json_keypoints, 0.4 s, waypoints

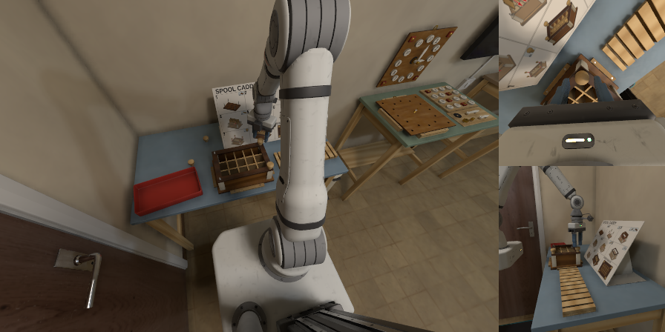R 528 -64 136, -1 0 -100, -70 -72 1, 46. Base. Camera -7 132 738, 54 -15 -83, -26 -97 0
{"arm": {"points": [529.1, -63.7, 256.4, 551.1, -39.7, 136.3, 504.9, -87.4, 136.6]}, "base": [0.0, 0.0, 0.000]}

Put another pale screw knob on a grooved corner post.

{"arm": {"points": [532.5, -32.5, 278.4, 552.2, -6.2, 158.3, 510.7, -58.1, 158.4]}, "base": [0.3, 0.0, 0.000]}
